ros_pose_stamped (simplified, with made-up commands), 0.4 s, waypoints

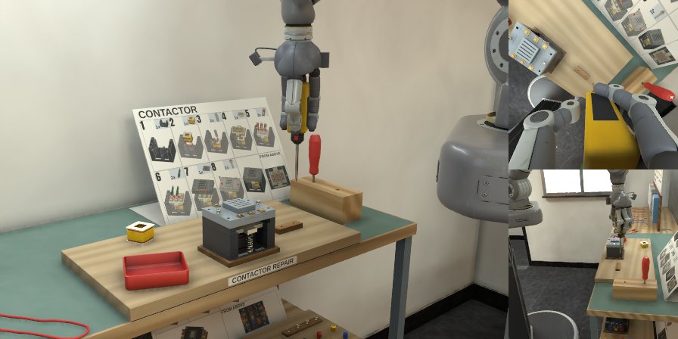R 508 -330 1112, 1 -7 -100, 19 -98 7, 35, tips 0 -23 174, 30 10 174, 0 36 179, -30 9 174. Base. Camera 102 807 1321, 39 -88 -25, -91 -41 1
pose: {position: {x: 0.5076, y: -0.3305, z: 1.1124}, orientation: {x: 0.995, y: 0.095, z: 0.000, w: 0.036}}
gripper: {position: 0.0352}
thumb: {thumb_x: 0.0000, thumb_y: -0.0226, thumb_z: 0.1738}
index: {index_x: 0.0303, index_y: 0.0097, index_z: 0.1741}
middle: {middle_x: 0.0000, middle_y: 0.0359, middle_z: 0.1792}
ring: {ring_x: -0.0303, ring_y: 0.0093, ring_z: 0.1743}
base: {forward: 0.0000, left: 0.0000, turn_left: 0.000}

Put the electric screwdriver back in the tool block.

pose: {position: {x: 0.4775, y: -0.4427, z: 1.0926}, orientation: {x: 0.992, y: -0.122, z: -0.002, w: 0.036}}
gripper: {position: 0.0209}
thumb: {thumb_x: 0.0000, thumb_y: 0.0029, thumb_z: 0.1621}
index: {index_x: 0.0303, index_y: 0.0069, index_z: 0.1734}
middle: {middle_x: 0.0000, middle_y: 0.0087, middle_z: 0.1729}
ring: {ring_x: -0.0303, ring_y: 0.0058, ring_z: 0.1729}
